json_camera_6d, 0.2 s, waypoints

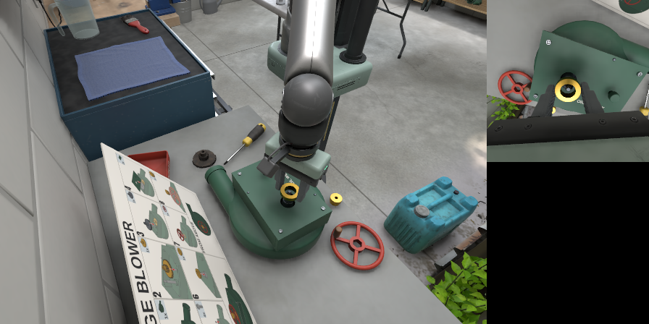R 98 57 582, 2 67 74, -79 -44 42, 41. Camera 629, -2 -67 -74
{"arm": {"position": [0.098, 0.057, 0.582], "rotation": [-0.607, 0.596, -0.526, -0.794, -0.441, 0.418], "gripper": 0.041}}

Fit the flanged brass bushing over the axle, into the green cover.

{"arm": {"position": [0.097, 0.060, 0.585], "rotation": [-0.607, 0.590, -0.532, -0.794, -0.440, 0.419], "gripper": 0.031}}
